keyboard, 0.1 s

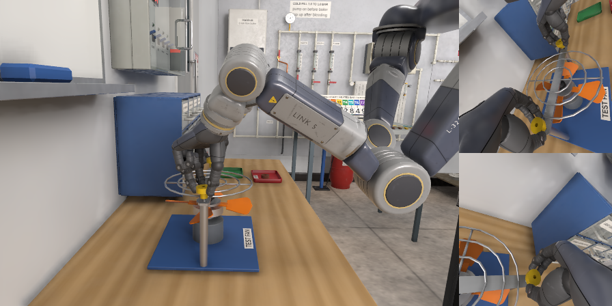R -40 187 805, 0 100 0, -86 0 51, 19, tips 14 31 124, 24 65 125, 5 64 124, -10 43 56, -22 41 51. L -44 186 570, 0 100 0, 67 0 -75, 20, tips 15 -29 124, 24 -63 125, 6 -64 126, -10 -43 56, -22 -42 51. Base. Camera 359, 0 21 98, 100 -2 0

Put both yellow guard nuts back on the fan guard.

R> x15 L> d1 x15 thumb 0 -3 -1 index 0 1 0 middle 0 1 -1
